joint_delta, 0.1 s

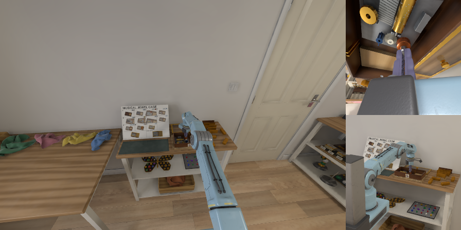R joints 3 75 8 32 -32 83 -150, 792 -16 853, 5 -1 -100, 79 61 4, 3. Torso joints 525. Base. Camera 29 176 1535, 85 -8 -52, -10 -100 0

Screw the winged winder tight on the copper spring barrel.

R486497436507577489735497
